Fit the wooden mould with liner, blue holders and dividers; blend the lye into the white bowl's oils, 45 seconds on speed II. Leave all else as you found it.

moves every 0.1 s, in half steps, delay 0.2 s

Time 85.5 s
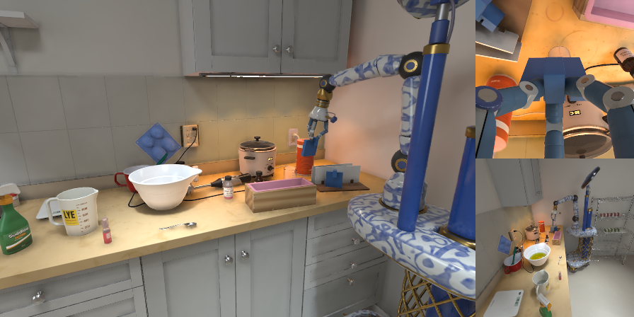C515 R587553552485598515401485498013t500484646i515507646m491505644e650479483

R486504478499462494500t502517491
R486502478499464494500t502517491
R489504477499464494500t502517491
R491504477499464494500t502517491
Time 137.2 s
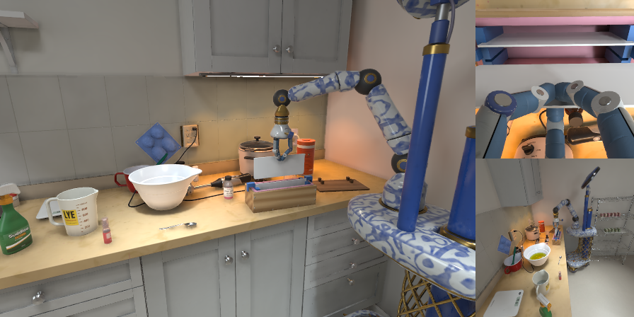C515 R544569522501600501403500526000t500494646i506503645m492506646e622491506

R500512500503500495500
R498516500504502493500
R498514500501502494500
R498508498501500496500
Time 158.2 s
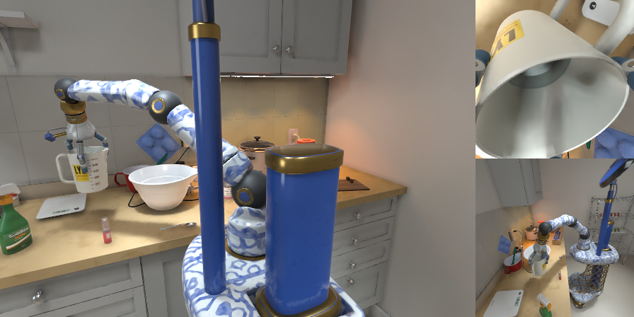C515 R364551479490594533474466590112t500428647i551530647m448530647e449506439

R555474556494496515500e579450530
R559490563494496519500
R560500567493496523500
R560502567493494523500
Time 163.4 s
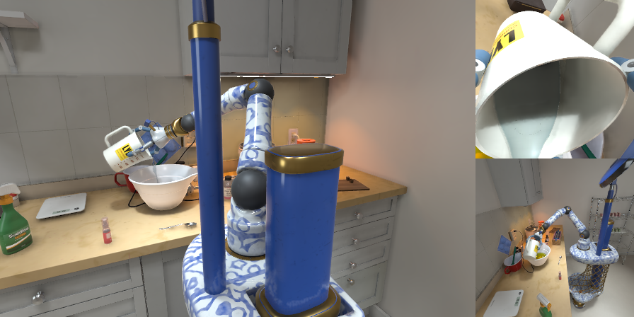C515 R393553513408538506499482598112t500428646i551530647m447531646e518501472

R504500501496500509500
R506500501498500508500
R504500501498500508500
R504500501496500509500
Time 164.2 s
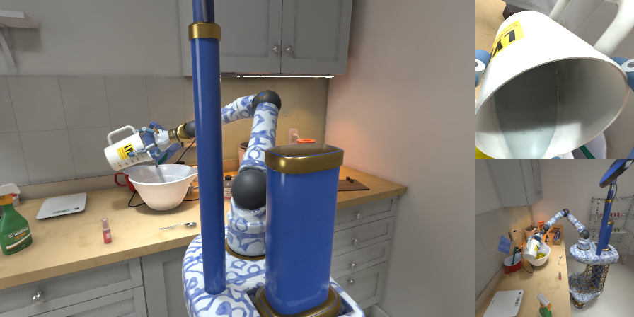C515 R395554514404529504500486599112t500428646i551530647m447531646e525511479

R506498501496500509500
R506498501498500508500
R504500501498500508500
R504500501496500509500
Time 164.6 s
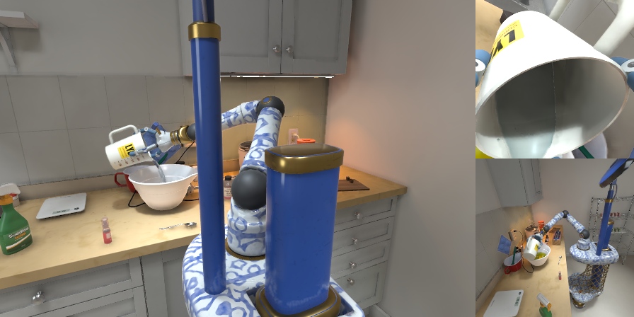C515 R396554514403524504501488599112t500428646i551530647m447531646e529516483

R504498501496500509500
R504498501498500508500
R504498501498500508500
R504498501t500531500i467480494m535480494
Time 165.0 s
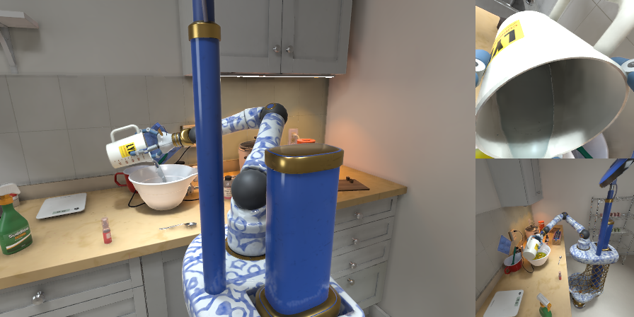C515 R396554514402519504501489599112t500428647i551530647m447531646e532522486

hold
hold
hold
hold
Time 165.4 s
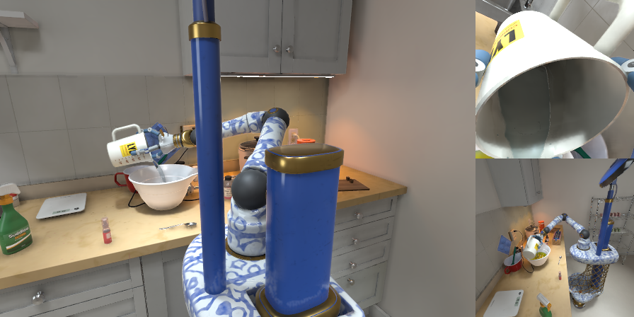C515 R397554514401517503502490599112t500428646i551530647m448531646e533525487

R502500500497498503500
R504500501496498507500
R504500501498500508500
R504498501498500508500
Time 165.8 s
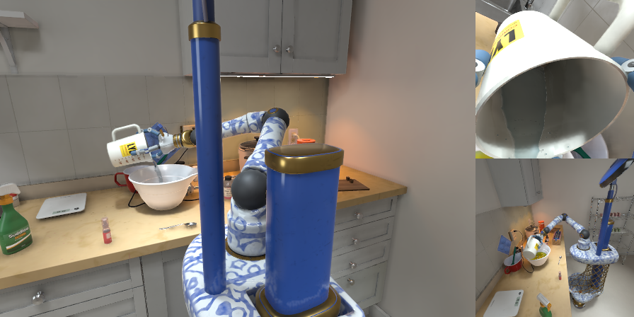C515 R397554514401515502501491600112t500428646i551530647m448531646e534527487

R504498501498500508500
R506498501496500507500
R506500501496500507500
R506500501498500508500
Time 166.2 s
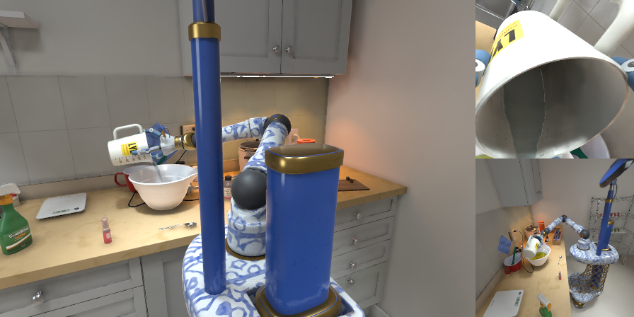C515 R398554514401510502502492600112t500428646i551530647m448531646e536533489

R504498501498500508500
R504498501496500507500
R504500501496500507500
R504500501498500508500
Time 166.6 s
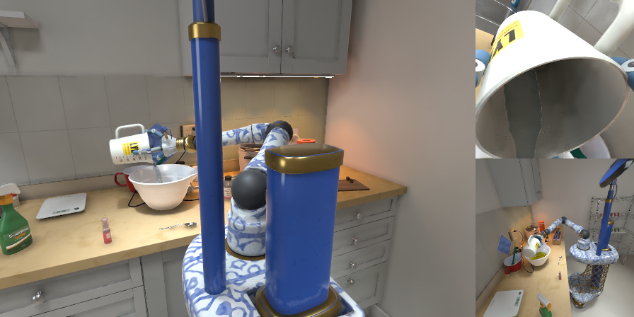C515 R399553515400505502502494600112t500428646i551530647m448531646e538539491

R506500501498500510500
R506500501496500509500
R506498501496500509500
R506498501498500510500
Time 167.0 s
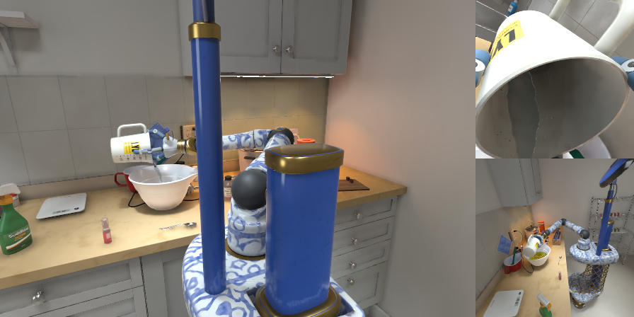C515 R400554515400499502502496600112t500428646i551530647m448531646e540546492

R508498502497500512500
R508498502495500511500
R508496502495500511500
R506496501495500511500
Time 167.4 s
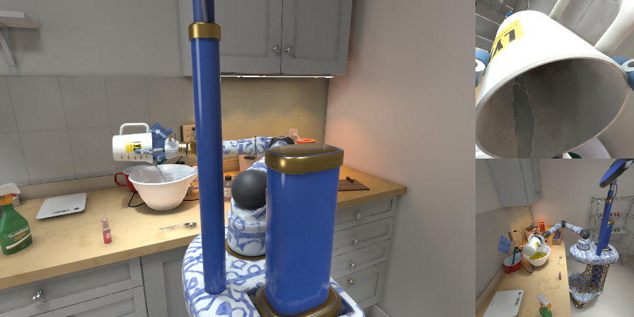C515 R401553515400492502503499600112t500428646i551530647m448531646e542555493

R505498503498500510500
R505500503498500510500
hold
hold
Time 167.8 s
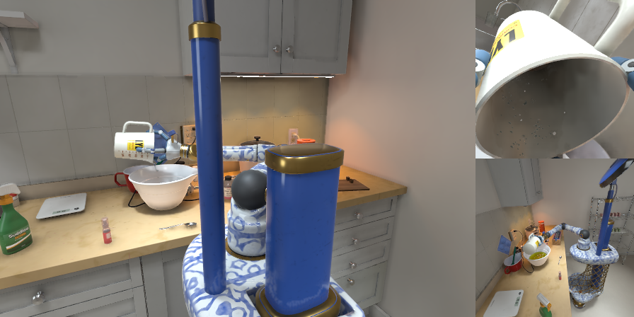C515 R402552516401485503503501600112t500428646i551530647m448531646e542562493

hold
hold
hold
hold
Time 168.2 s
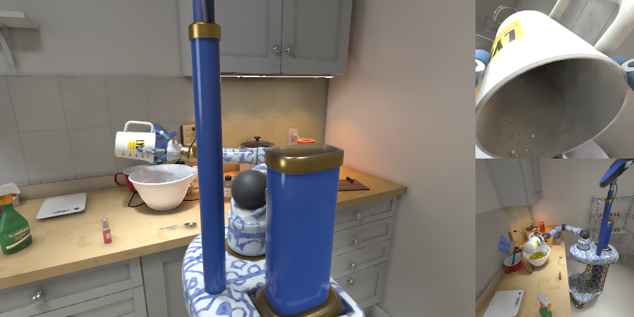C515 R403553516401483503503502600112t500428646i551530647m448531646e542563493

hold
hold
hold
hold
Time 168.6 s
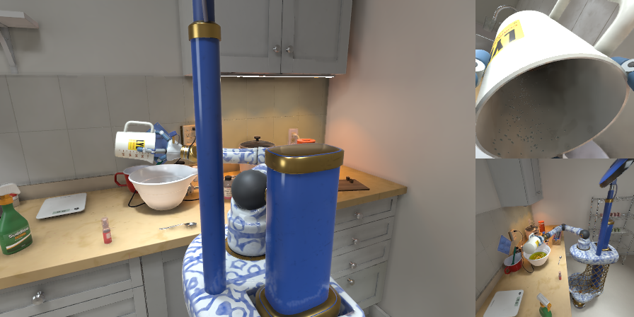C515 R403553516401483503503502600112t500428646i551530647m448531646e542563493

hold
hold
hold
hold
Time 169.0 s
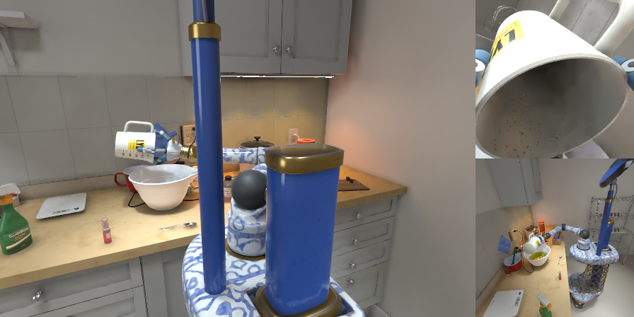C515 R403553516401483503503502600112t500428646i551530647m448531646e542563493

hold
hold
hold
hold
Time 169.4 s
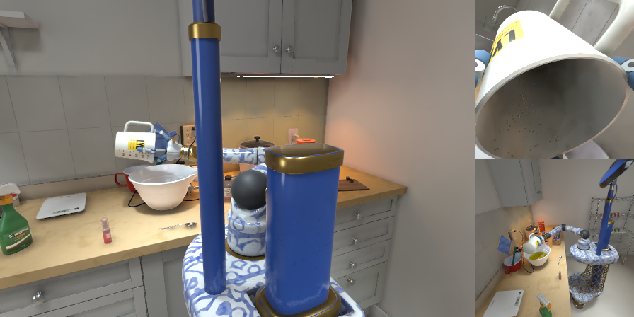C515 R403553516401483503503502600112t500428646i551530647m448531646e542563493

hold
hold
hold
hold
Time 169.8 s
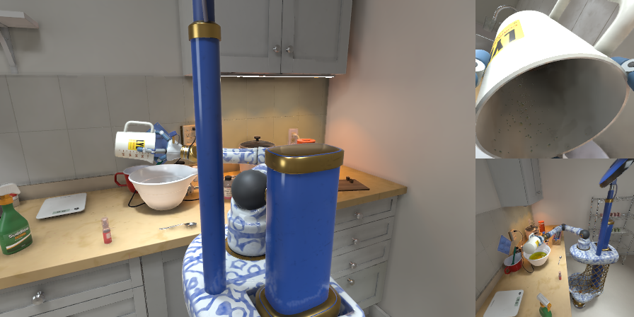C515 R403553516401483503503502600112t500428646i551530647m448531646e542563493

hold
hold
hold
hold
